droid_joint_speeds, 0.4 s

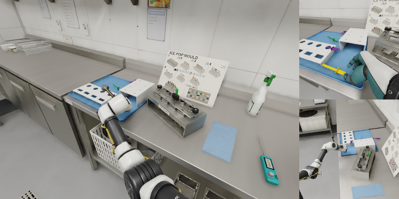R joints 53 -7 55 -28 -59 80, 758 -200 949, 52 29 -80, 51 -86 1, 12, tips 15 28 125, 15 66 126, 6 44 74, -10 41 66, -21 39 60. Torso joints 326. Base. Head -28 31. Camera 98 -44 1447, 73 -40 -55, -47 -88 2

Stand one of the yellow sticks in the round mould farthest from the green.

[0.05, -0.03, -0.12, -0.10, 0.02, 0.17, 0.87, 0.000, 0.000, 0.000, 0.000, 0.000, 0.000, 0.000, 0.000, 0.000, 0.000, 0.000, 0.000, 0.000, 0.000, 0.000, 0.000, 0.000, 0.000, 0.000, 0.00, 0.00]
